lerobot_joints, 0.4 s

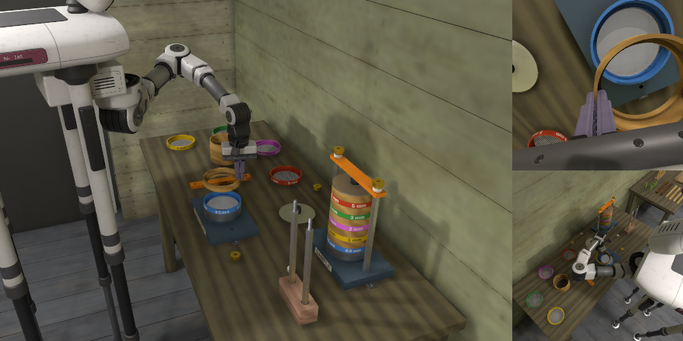R joints -44 103 100 133 88 74 26, 568 -123 898, 1 1 -100, -91 41 0, 2. Torso joints 666. Base. Camera -88 -1309 1673, 45 75 -49, 85 -52 0
{"j1.pos": -44.1, "j2.pos": 102.5, "j3.pos": 100.1, "j4.pos": 133.3, "j5.pos": 87.9, "j6.pos": 74.4, "j7.pos": 26.2, "grip.pos": 2, "t1.pos": 665.6, "forward.pos": 0.0, "left.pos": 0.0, "turn_left.pos": 0.0}

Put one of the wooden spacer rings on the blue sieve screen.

{"j1.pos": -37.1, "j2.pos": 100.7, "j3.pos": 102.5, "j4.pos": 133.9, "j5.pos": 91.2, "j6.pos": 73.2, "j7.pos": 17.0, "grip.pos": 0, "t1.pos": 665.6, "forward.pos": -0.2, "left.pos": 0.3, "turn_left.pos": 0.0}
